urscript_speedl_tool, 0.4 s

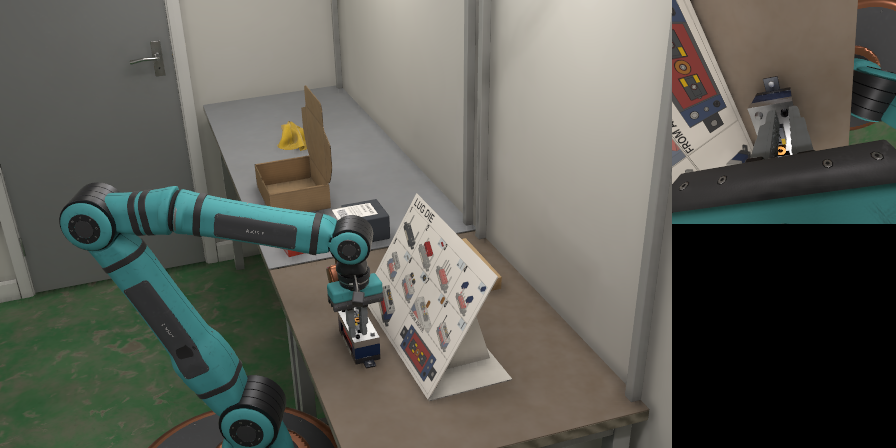R -19 1024 1483, 1 100 0, -95 0 -31, 14. Base. Camera 1108, -3 46 89, 100 6 0

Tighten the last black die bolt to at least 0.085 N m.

speedl(in_tool([0.000, -0.001, 0.017, 0.00, -0.02, -0.35]), a=5)
rq_move(222)
set_base([0.000, 0.000, 0.000])
